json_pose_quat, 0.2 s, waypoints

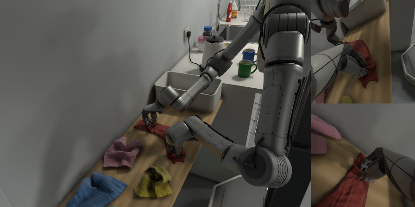R 604 88 19, 0 0 -100, 100 -7 0, 5, tips 17 40 134, 25 61 135, 6 61 134, -11 62 131. L 405 242 19, 0 0 -100, -52 86 0, 4, tips 17 -41 134, 24 -61 135, 6 -60 135, -11 -61 132. Camera 139 1014 818, 35 -77 -54, -92 -38 -6
{"right": {"position": [0.604, 0.088, 0.019], "rotation": [0.001, 0.731, 0.682, 0.000], "gripper": 0.005, "thumb": [0.017, 0.040, 0.134], "index": [0.025, 0.061, 0.135], "middle": [0.006, 0.061, 0.134], "ring": [-0.011, 0.062, 0.131]}, "left": {"position": [0.405, 0.242, 0.019], "rotation": [0.002, 0.268, -0.963, 0.001], "gripper": 0.004, "thumb": [0.017, -0.041, 0.134], "index": [0.024, -0.061, 0.135], "middle": [0.006, -0.060, 0.135], "ring": [-0.011, -0.061, 0.132]}}

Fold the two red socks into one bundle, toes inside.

{"right": {"position": [0.609, 0.087, 0.018], "rotation": [0.001, 0.732, 0.682, 0.000], "gripper": 0.021, "thumb": [0.015, 0.030, 0.135], "index": [0.025, 0.067, 0.135], "middle": [0.007, 0.068, 0.136], "ring": [-0.011, 0.065, 0.131]}, "left": {"position": [0.403, 0.246, 0.018], "rotation": [0.002, 0.268, -0.963, 0.000], "gripper": 0.016, "thumb": [0.015, -0.033, 0.135], "index": [0.024, -0.064, 0.135], "middle": [0.007, -0.066, 0.135], "ring": [-0.011, -0.063, 0.131]}}
